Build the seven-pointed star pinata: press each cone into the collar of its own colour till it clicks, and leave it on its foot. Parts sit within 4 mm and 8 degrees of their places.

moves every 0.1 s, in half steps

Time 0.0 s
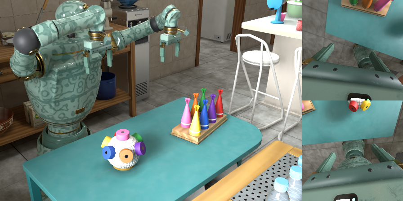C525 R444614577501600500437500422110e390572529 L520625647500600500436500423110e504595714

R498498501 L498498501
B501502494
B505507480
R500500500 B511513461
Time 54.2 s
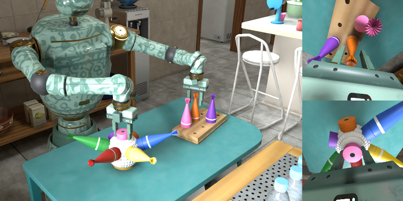C525 R471667527500600500591500459050e398611532 L550673609500600500409500541046e526629677

R497494503 L497534503
L499514501
R499494501
hold
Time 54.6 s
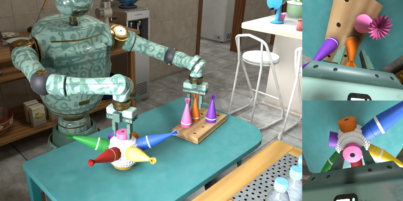C525 R471667527500600500591500459050e398611532 L550676610500600500409500541046e525631678

L499498501500500500482
hold
hold
hold
L499496501
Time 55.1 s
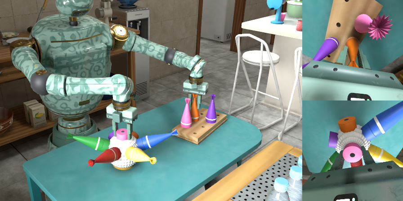C525 R471667527500600500591500459050e398611532 L550676610500600500409500541031e525631678

L499484501
R499494501 L499468501
L497440500499500501500
L497416500495500503500
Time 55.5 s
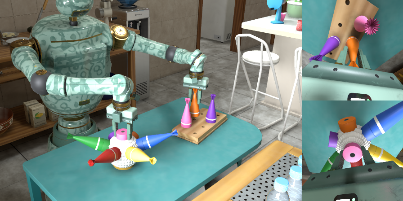C525 R471667527500600500591500459050e398611532 L549667609499600499409500541031e527628678

L496400499486500506500e510462509
L496396496477500511500
L494400495470502513500
L491408492467502516500
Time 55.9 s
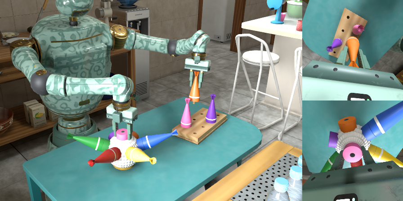C525 R471667527500600500591500459050e398611532 L549645608492598481409500542031e529620681

L476422484467500516500
L457438476467500516500
L438464464467502516500
L428488457465502515500e488536519
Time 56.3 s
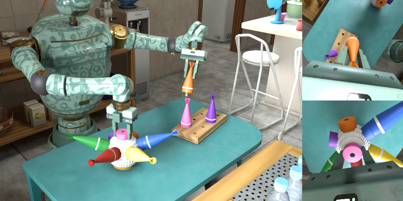C525 R471667527500600500591500459050e398611532 L539635602480589458410500543031e528618685

L424506453464502516500e484552515
L425516452466502518500
L429526450466502518500
L435530450464502516500
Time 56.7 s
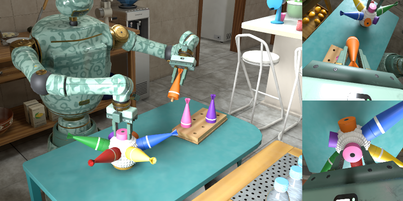C525 R471667527500600500591500459050e398611532 L524639591470572438410500543031e524630688

L438534450464502516500
L442538451464502516500e450594490
L445542451464500516500e438602482
L448544451467500516500e428600476
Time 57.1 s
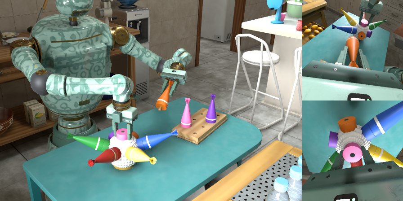C525 R471667527500600500591500459050e398611532 L512647581462550422410500543031e514649686

L449552446468500515500
L450562442472502513500
L454568443482500508500
L463564448490500505500
